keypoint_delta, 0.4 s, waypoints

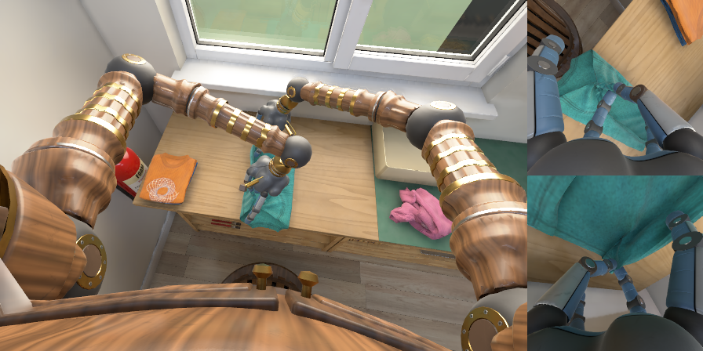R -10 814 646, -45 89 7, -88 -46 14, 0, tips 0 -9 178, 116 0 177, 0 10 181, -116 0 177. L -32 755 347, -40 92 6, -90 -40 15, 0, tips 0 9 181, 116 0 177, 0 -10 179, -115 0 177. Base. Camera 1710, 0 88 47, 100 0 0

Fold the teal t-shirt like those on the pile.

R525514497473486502475482502t500524483i500500500m500460467r500500500 L550525487481488506479492506t500469478i500500500m500539470r499500500 B500500500
